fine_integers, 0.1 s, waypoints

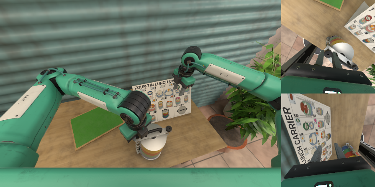R 547 -215 282, 0 0 -100, -93 -38 0, 43. L 299 14 271, 0 0 -100, 66 -75 0, 27. Base. Head 0 48. Camera 135 -1 718, 67 0 -74, 0 -100 0
54723,-21524,28202,-26093,17495,19,4346,29883,1434,27129,29349,11155,30,2651,0,0,0,0,8364

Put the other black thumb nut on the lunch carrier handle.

54738,-21544,28235,-26103,17500,10,4346,30083,1434,25329,29389,11001,38,1254,10,17,0,-109,8335
